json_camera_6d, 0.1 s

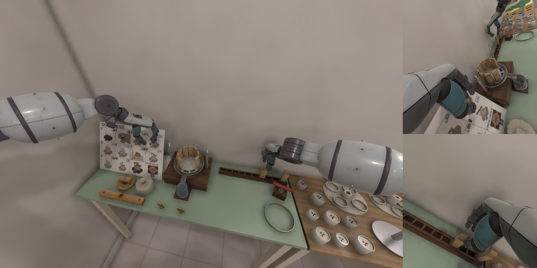R 359 159 782, 1 77 64, 23 -63 75, 24, tips 21 36 153, 34 80 154, 9 81 154. L -271 33 738, 0 78 62, -84 34 -42, 20, tips 22 -38 153, 33 -78 154, 9 -78 155. Base. Head 6 38. Camera 746, 0 -79 -62
{"right": {"position": [0.359, 0.159, 0.782], "rotation": [-0.973, -0.138, 0.183, 0.229, -0.626, 0.746], "gripper": 0.024, "thumb": [0.021, 0.036, 0.153], "index": [0.034, 0.080, 0.154], "middle": [0.009, 0.081, 0.154]}, "left": {"position": [-0.271, 0.033, 0.738], "rotation": [0.537, 0.525, -0.660, -0.843, 0.336, -0.419], "gripper": 0.020, "thumb": [0.022, -0.038, 0.153], "index": [0.033, -0.078, 0.154], "middle": [0.009, -0.078, 0.155]}, "base": [0.000, 0.000, 0.000], "head": [0.106, 0.667]}

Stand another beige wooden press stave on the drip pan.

{"right": {"position": [0.359, 0.162, 0.785], "rotation": [-0.974, -0.137, 0.183, 0.228, -0.626, 0.746], "gripper": 0.024, "thumb": [0.021, 0.035, 0.153], "index": [0.034, 0.080, 0.154], "middle": [0.009, 0.081, 0.154]}, "left": {"position": [-0.271, 0.033, 0.738], "rotation": [0.537, 0.525, -0.660, -0.844, 0.336, -0.419], "gripper": 0.020, "thumb": [0.022, -0.038, 0.153], "index": [0.033, -0.079, 0.154], "middle": [0.009, -0.078, 0.155]}, "base": [0.000, 0.000, 0.000], "head": [0.106, 0.668]}
